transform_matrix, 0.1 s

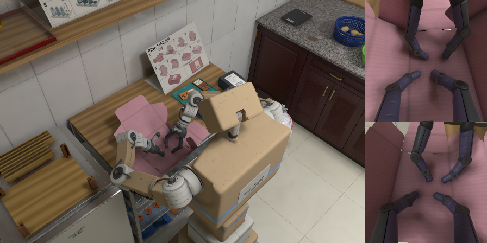R 403 -15 18, -2 61 -79, 100 3 0, 30, tips 0 -24 146, 0 23 146. L 426 32 19, 0 -57 -82, -100 1 0, 20, tips 0 18 146, 0 -18 147. Base. Camera -455 704 1484, 48 -46 -75, -69 -73 0
right matrix: -0.019 1.000 -0.018 0.403 0.794 0.026 0.608 -0.015 0.608 -0.003 -0.794 0.018; gripper: 0.030; thumb: 0.000 -0.024 0.146; index: 0.000 0.023 0.146
left matrix: -0.004 -1.000 -0.003 0.426 -0.820 0.005 -0.572 0.032 0.573 0.000 -0.820 0.019; gripper: 0.020; thumb: 0.000 0.018 0.146; index: 0.000 -0.018 0.147
base: 0.000 0.000 0.000

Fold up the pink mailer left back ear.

right matrix: -0.021 1.000 -0.013 0.403 0.797 0.025 0.603 -0.015 0.604 0.002 -0.797 0.012; thumb: 0.000 -0.023 0.146; index: 0.000 0.024 0.146
left matrix: -0.008 -1.000 0.002 0.425 -0.829 0.006 -0.559 0.035 0.559 -0.006 -0.829 0.009; gripper: 0.029; thumb: 0.000 0.023 0.147; index: 0.000 -0.025 0.148
